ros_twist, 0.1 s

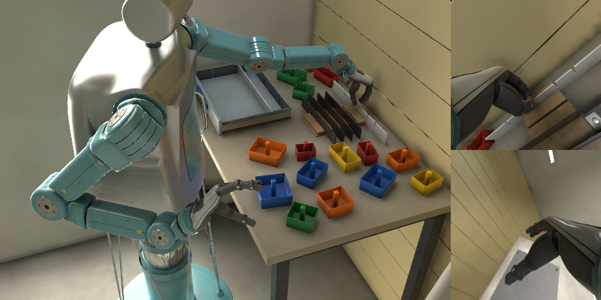R 307 -269 292, 99 0 -10, 10 0 99, 96, tips 15 -12 123, 21 106 124, 4 106 125. L 637 508 68, 0 0 -100, -91 -42 0, 14, tips 15 -32 124, 21 -61 126, 4 -62 126. Base. Camera 356 -1092 1107, -10 77 -62, 99 10 -3

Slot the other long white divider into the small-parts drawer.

right_twist: {linear: {x: 0.000, y: 0.000, z: 0.000}, angular: {x: 0.00, y: 0.00, z: 0.00}}
right_gripper: {position: 0.096}
right_thumb: {thumb_x: 0.000, thumb_y: 0.000, thumb_z: 0.000}
right_index: {index_x: 0.000, index_y: 0.000, index_z: 0.000}
right_middle: {middle_x: 0.000, middle_y: 0.000, middle_z: 0.000}
left_twist: {linear: {x: 0.003, y: -0.001, z: -0.049}, angular: {x: 0.00, y: 0.00, z: 0.00}}
left_gripper: {position: 0.005}
left_thumb: {thumb_x: 0.000, thumb_y: -0.020, thumb_z: 0.000}
left_index: {index_x: 0.000, index_y: 0.020, index_z: 0.000}
left_middle: {middle_x: 0.000, middle_y: 0.020, middle_z: 0.000}
cmd_vel: {linear: {x: 0.000, y: 0.000}, angular: {z: 0.00}}
